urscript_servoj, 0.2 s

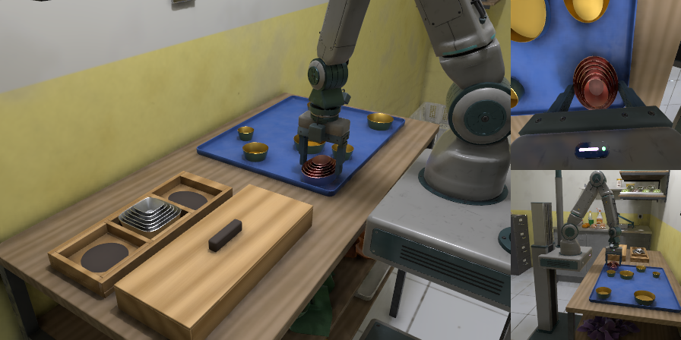R joints -17 24 -20 142 27 17 62, 373 -5 40, 0 0 -100, -100 -2 0, 83. Torso joints 524. Base. Camera -45 866 540, 50 -72 -48, -82 -57 0
servoj([-0.2954, 0.4202, -0.3405, 2.4706, 0.4660, 0.3048, 1.0823])
rq_move(63)
set_torso([0.524])
set_base([0.000, 0.000, 0.0000])

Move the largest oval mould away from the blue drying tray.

servoj([-0.3075, 0.4100, -0.3537, 2.4710, 0.4568, 0.3151, 1.0910])
rq_move(79)
set_base([0.000, 0.000, -0.0003])
